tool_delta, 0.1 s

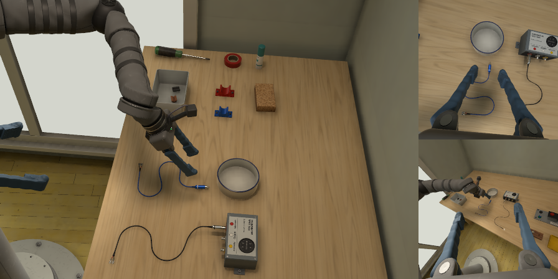R -307 680 541, 72 51 48, 53 5 -85, 124. L -12 992 783, 50 87 -1, -3 1 -100, 52. Camera 1103, 3 75 66, 100 -4 0

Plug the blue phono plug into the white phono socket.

R500500500500500500500 L500508524500500500500
